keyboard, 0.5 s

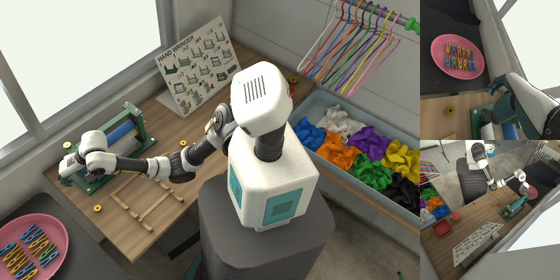R -462 1105 698, -2 99 11, -99 0 -17, 38, tips 15 20 124, 24 73 125, 6 74 126, -10 40 66, -22 39 59. Base. Camera 1255, 0 78 62, 100 0 0

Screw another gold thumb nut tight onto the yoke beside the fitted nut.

> d34 f73 s23 i2 q30 j1 x1
